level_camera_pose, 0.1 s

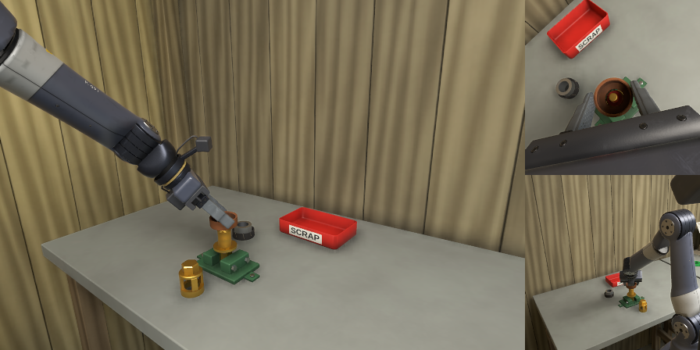R -89 255 623, 63 75 21, 33 -1 -94, 57. Base. Camera 374, -1 27 96, 100 3 0
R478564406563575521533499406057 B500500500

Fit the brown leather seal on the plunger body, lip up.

R478565406563575521533499406050
